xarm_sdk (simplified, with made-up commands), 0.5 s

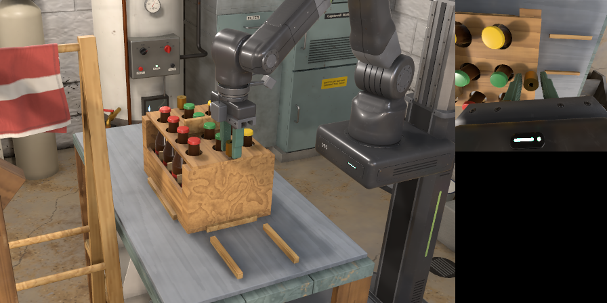R 556 108 204, 0 0 -100, -13 99 0, 33. Base. Camera 1050 1099 741, -39 -81 -44, -90 43 3
arm.set_servo_cartesian([556.3, 107.8, 203.9, -179.8, -0.3, -172.5])
arm.set_gripper_position(257)
base.move(0.0, 0.0, 0.0)

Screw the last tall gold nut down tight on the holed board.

arm.set_servo_cartesian([556.0, 107.6, 204.2, -180.2, -0.1, -172.2])
arm.set_gripper_position(2)
